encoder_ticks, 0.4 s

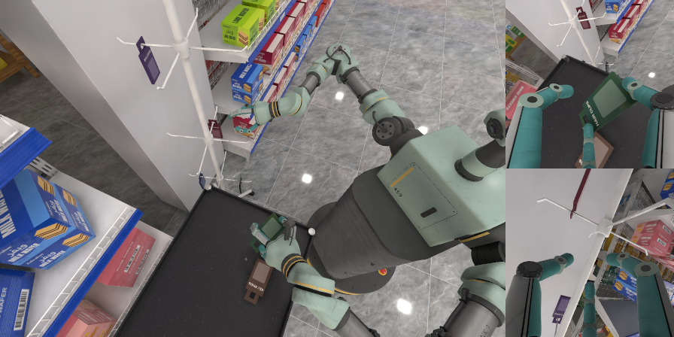R joints 28 97 -34 128 40 -67 20, 501 -540 987, 86 -37 -36, 43 90 10, 56, tips 0 -36 147, 31 18 147, -31 18 147. L joints 90 24 -77 88 -91 64 -124, 561 -78 999, 11 -77 -63, -98 -19 6, 88, tips 0 61 146, 31 -18 146, -50 -32 147. Torso joints 253. Camera 652 76 1678, -17 -47 -87, -94 35 -1
2367,3146,1665,3500,2498,1288,2273,56,0,-36,147,31,18,147,-31,18,147,3073,2316,1174,3049,1010,2775,641,88,0,61,146,31,-18,146,-50,-32,147,253

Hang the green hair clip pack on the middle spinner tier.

2440,3132,1767,3496,2901,1274,2152,56,0,-36,147,31,18,147,-31,18,147,3066,2258,1250,2908,1215,2972,423,73,0,50,147,31,-18,145,-38,-15,146,254
